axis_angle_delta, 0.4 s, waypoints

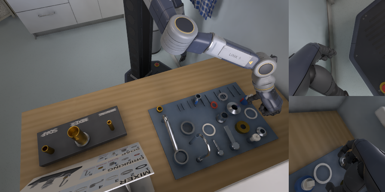R 710 -170 872, 0 0 -100, 100 0 0, 43, tips 15 7 119, 15 86 119, 6 43 75, -10 40 66, -22 39 59. L 82 240 435, -49 0 -87, -87 0 49, 96, tips 15 12 123, 21 -106 124, 4 -106 125, -13 -107 122, -28 -104 102. Base. Camera 543 -718 1505, -33 38 -86, 76 65 0

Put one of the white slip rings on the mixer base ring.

right position: -0.3 0.1 -5.7; rotation: 0.01 -0.07 -1.00 2.1; gripper: 4.2; thumb: 0.0 0.0 0.0; index: 0.0 0.0 0.0; middle: 0.0 0.0 0.0; ring: 0.0 0.0 0.0; little: 0.0 0.0 0.0
left position: 0.0 0.0 0.0
base: 0.0 0.0 0.0
